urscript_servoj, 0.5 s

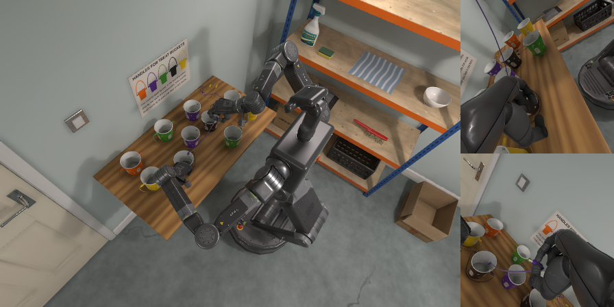R joints 131 6 -89 111 72 -78 92, 374 132 1205, 29 11 -95, 89 34 31, 0, tips 18 36 106, 19 54 108, 6 45 62, -10 43 56, -22 42 51. L joints 33 74 -24 101 112 -84 -60, 369 360 963, -5 -1 -100, -17 99 0, 12, tips 17 -28 106, 17 -66 108, 7 -43 74, -10 -40 66, -21 -39 60. Torso joints 304. Base. Camera -79 730 2143, 26 -45 -85, -80 -60 7
servoj([2.2835, 0.1092, -1.5585, 1.9293, 1.2614, -1.3585, 1.5998]) # right
rq_move(255) # right
set_thumb([0.018, 0.036, 0.106]) # right
set_index([0.019, 0.054, 0.108]) # right
set_middle([0.006, 0.045, 0.062]) # right
set_ring([-0.010, 0.043, 0.056]) # right
set_little([-0.022, 0.042, 0.051]) # right
servoj([0.5769, 1.2924, -0.4264, 1.7642, 1.9500, -1.4748, -1.0506]) # left
rq_move(224) # left
set_thumb([0.017, -0.028, 0.106]) # left
set_index([0.017, -0.066, 0.108]) # left
set_middle([0.007, -0.043, 0.074]) # left
set_ring([-0.010, -0.040, 0.066]) # left
set_little([-0.021, -0.039, 0.060]) # left
set_torso([0.304])
set_base([0.000, 0.000, 0.0000])

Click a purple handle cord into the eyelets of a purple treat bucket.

servoj([2.2578, 0.1080, -1.6032, 2.0707, 1.1908, -1.3856, 1.7557]) # right
rq_move(254) # right
set_thumb([0.020, 0.048, 0.101]) # right
set_index([0.022, 0.039, 0.096]) # right
set_index([0.017, -0.067, 0.108]) # left
set_middle([0.007, -0.044, 0.074]) # left
set_base([0.000, 0.000, -0.0002])
